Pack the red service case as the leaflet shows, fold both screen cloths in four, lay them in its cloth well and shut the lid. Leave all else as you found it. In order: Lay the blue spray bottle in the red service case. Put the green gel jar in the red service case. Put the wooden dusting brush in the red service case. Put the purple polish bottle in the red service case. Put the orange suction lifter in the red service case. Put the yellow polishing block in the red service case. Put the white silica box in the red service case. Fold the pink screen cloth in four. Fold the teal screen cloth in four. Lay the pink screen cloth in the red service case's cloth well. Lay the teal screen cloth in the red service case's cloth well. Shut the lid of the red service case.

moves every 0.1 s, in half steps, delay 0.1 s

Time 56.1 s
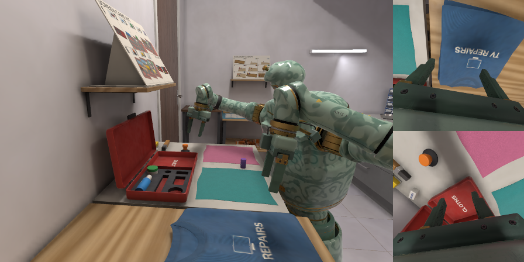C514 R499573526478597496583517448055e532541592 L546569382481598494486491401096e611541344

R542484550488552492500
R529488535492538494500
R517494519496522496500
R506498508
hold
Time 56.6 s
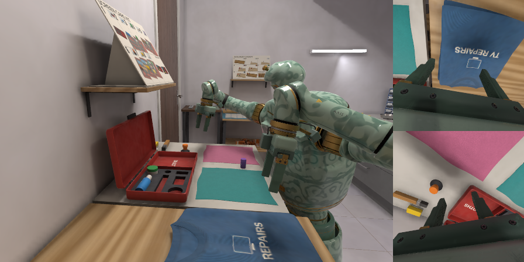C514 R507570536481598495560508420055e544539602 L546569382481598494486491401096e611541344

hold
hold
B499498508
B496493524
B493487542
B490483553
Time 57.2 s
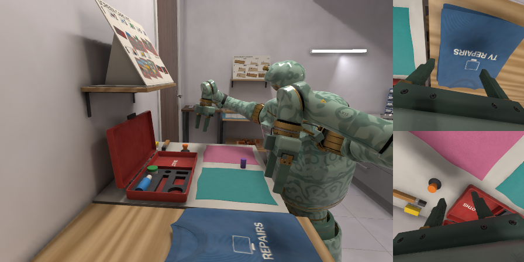C514 R505570533482598495563507422055e541540600 L550569381482598493489491401096e616541345

B490482557
B491484554
B493487544
B495492527
hold
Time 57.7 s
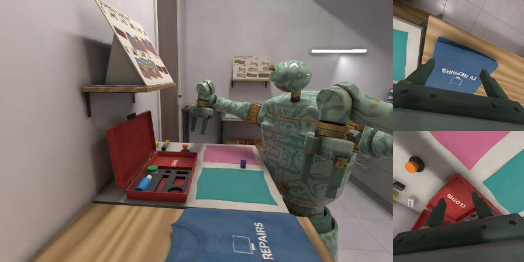C514 R501570516483598491577508436055e523539589 L575569376483598490509491401096e647541354

hold
hold
hold
R502498500
hold
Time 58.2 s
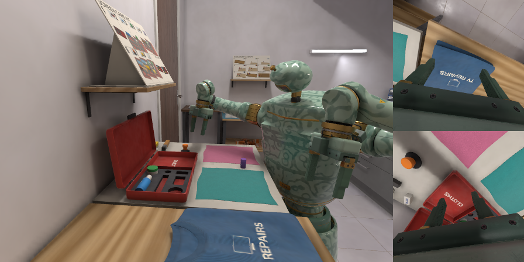C514 R501570515483598491578508437055e521540588 L577569376483598489510491401096e649541355

hold
R500506518504494499491
R498516540511486496500
R488526565520480492500
R476534583526474491500
R459536589527470489500
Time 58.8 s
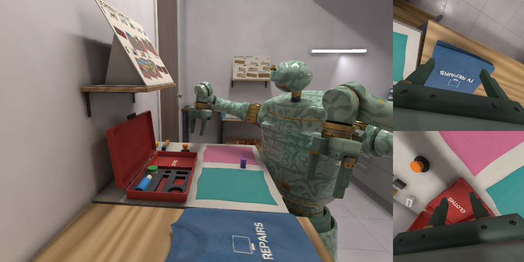C514 R500573523487599498584510446046e524542592 L577569376483598489510491401096e649541355

R442534590525472489500
R433532586523474488500
R427530585523474488500
R420528579521476488500
R415524574519478490500
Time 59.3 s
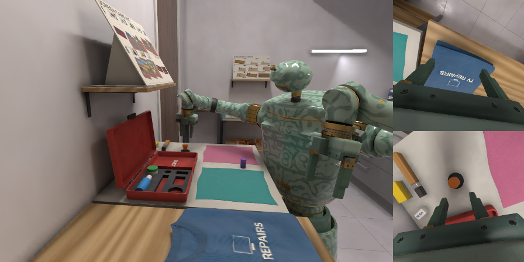C514 R486582545495599515595509470046e527546596 L577569376483598489510491401096e649541355

R412522569516480491500
R411520563516482491500
R419518555514486493500
R431516545511488494500
R457520532507492497500
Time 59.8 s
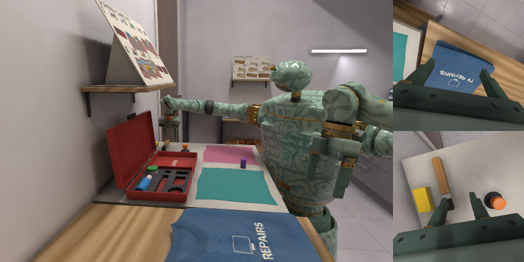C514 R461590566502595531600501490046e520549588 L577569376483598489510491401096e649541355

R479524520504496501500
R494516511
R499504504
hold
R500498500
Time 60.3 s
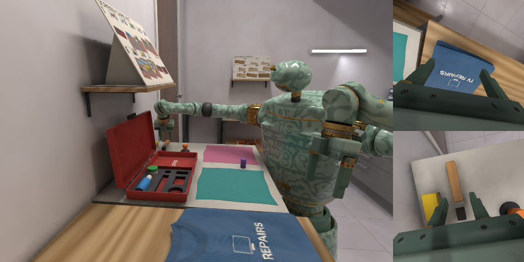C514 R455595571502594534600499494046e518551585 L577569376483598489510491401096e649541355

hold
hold
hold
R500500498
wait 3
R499508506
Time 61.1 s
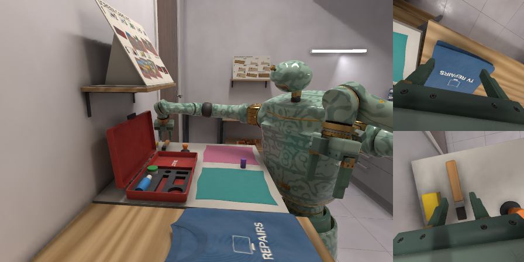C514 R455595570502594534600500494046e518552585 L577569376483598489510491401096e649541355

R496520509
R495532513
R497538516500502500500
R499534514
R502524511500500500500
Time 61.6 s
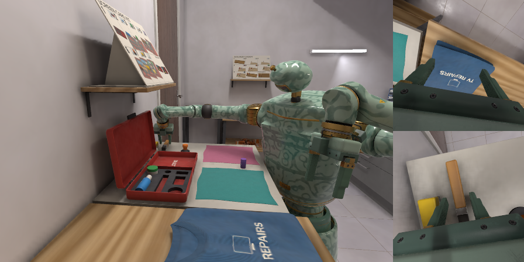C514 R453602574502594534600500493046e518554585 L577569376483598489510491401096e649541355

R503512505
hold
hold
R500498500
R500498500500500500468
hold
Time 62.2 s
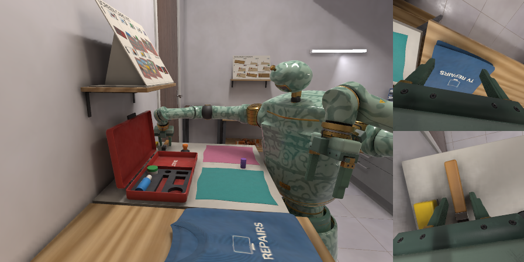C514 R453605574502594534600500493046e518555586 L577569376483598489510491401096e649541355

hold
hold
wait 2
R502478502
R502454500500498500500
R515438495498492498500
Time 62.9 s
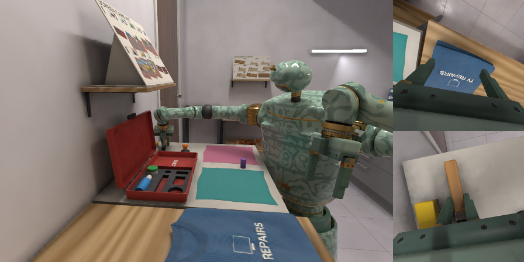C514 R453603574503594534600500493023e518554586 L577569376483598489510491401096e649541355

R533434491495480495500
R559450482490462490500
R583472473487448485500
R595484465486440481500
R594490461484436480500
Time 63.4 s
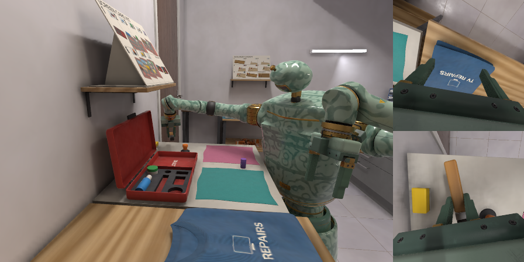C514 R466589570499596528598495521023e526550594 L577569376483598489510491401096e649541355

R583492454483434482500
R570492447485434485500
R560494439484434487500
R551496433484434488500
R540498427486432491500
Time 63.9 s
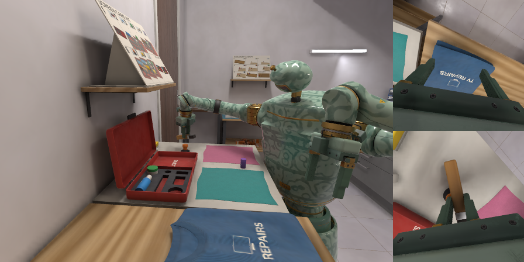C514 R487587557499599514565490575023e535549602 L577569376483598489510491401096e649541355

R531498421485432495500
R524500413484432497500
R518500406484432499500e463498470
R509500400485432501500
R500498394485434503500
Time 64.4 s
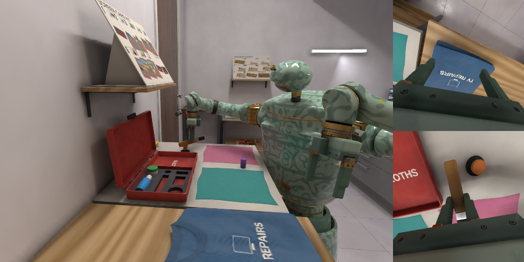C514 R494587534498600500506500600023e529549597 L577569376483598489510491401096e649541355

R491502386485434503500
R484502380486434507500
R477502377486436509500
R471504377485438511500
R464506378487442512500
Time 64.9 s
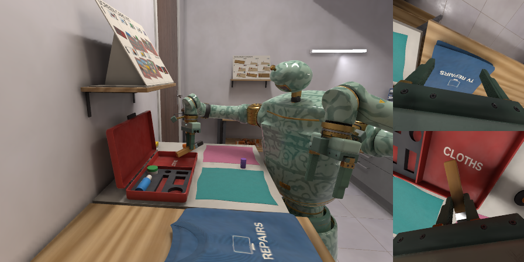C514 R491587502497599486445510583023e513553577 L577569376483598489510491401096e649541355

R458506379487446512500
R451506381487448514500
R447508385488452516500
R444508386490456516500
R442506388490456516500e497516387
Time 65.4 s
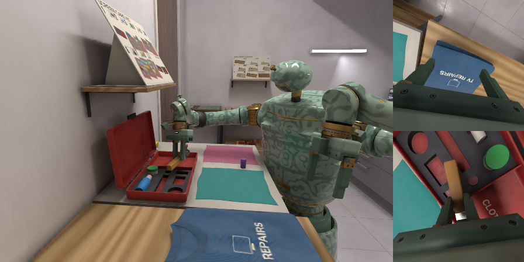C514 R481588473497597475413510548023e504562548 L577569376483598489510491401096e649541355

R448506399491460514500e505508399
R456508415491468512500
R472516447494480509500
R487524475497490505500
R494518491
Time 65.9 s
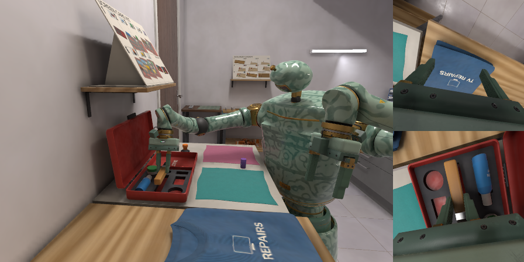C514 R467592446497594466401501512023e505564523 L577569376483598489510491401096e649541355

hold
hold
hold
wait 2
R501510504496500499500
R503520507494500499500
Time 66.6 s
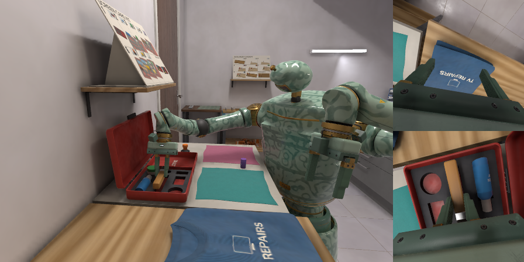C514 R466594444496594466401500510023e505565522 L577569376483598489510491401096e649541355

R501522504
R502518500498500500500
R502514500
R502514502
hold
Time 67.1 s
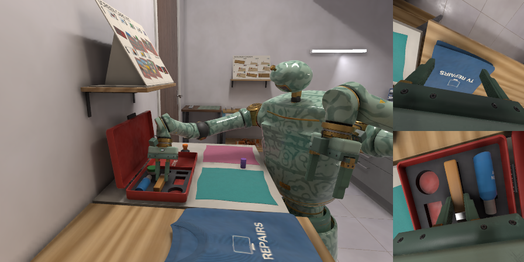C514 R466599445497593463401501511023e506570524 L577569376483598490510491401096e649541355

R500502500
hold
hold
R502500500500500500510
hold
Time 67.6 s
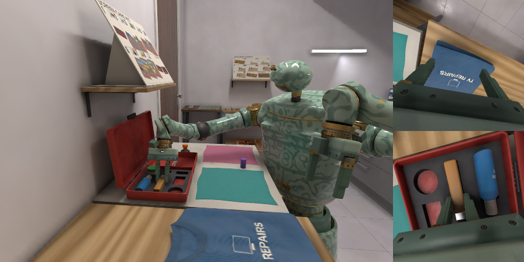C514 R466601445497593463401501511023e506570525 L577569376483598489510491401096e649541355

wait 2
R500500500
hold
R500496500
R501480504
R506460509502500500500
R522452521506502499500
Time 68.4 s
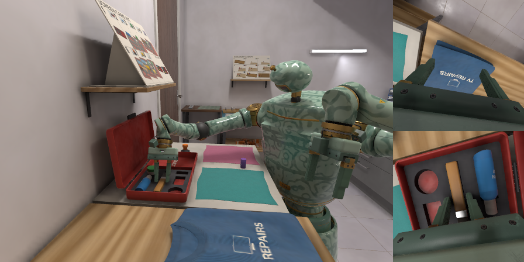C514 R466600445497593463401501511033e506570525 L577569376483598489510491401096e649541355

R544454532509504498500
R573470542515506495500
R598486551522508492500
R609494556526508491500
R611496556526508491500
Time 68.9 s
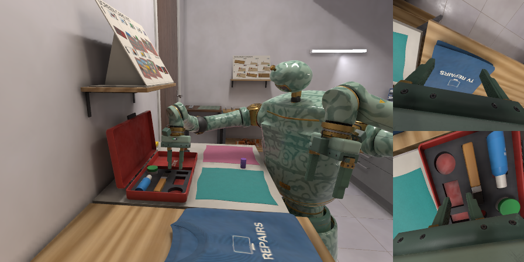C514 R482590455498596474401502515033e503563534 L577569376483598490510491401096e649541355

R613496556526510491500
R612494558526510491500
R612494558526508491500
R611494556528508492500
R613494556528510492500
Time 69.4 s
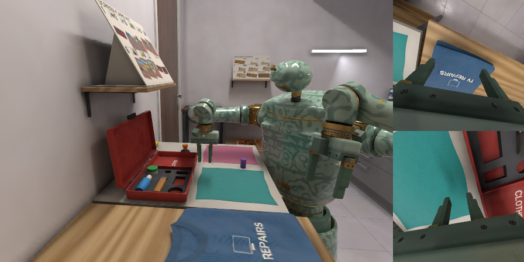C514 R509589468502600495403503524033e502551542 L577569376483598490510491401096e649541355

R612492558528510492500
R612492558528508492500
R611492556526508493500
R600492550524508495500
R583496542521508496500
